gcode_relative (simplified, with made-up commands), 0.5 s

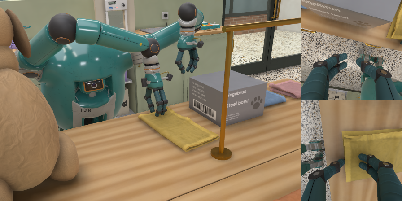R 414 158 24, 14 0 -99, 99 8 14, 33, tips 0 -26 146, 12 25 147, -12 25 147. L 312 362 129, -1 1 -100, 17 -98 -1, 20, tips 0 19 145, 12 -18 147, -12 -18 147. Camera 1281 -290 463, -83 41 -38, 45 89 -3

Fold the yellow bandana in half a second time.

T1 G91 G1 X0.5 Y0.4 Z-6.2 A0.0 B0.0 C0.0 S33.8
T1 M100 (index) 0.0 0.9 -1.0
T2 G91 G1 X0.0 Y0.0 Z0.0 A0.0 B0.0 C0.0 S20.2
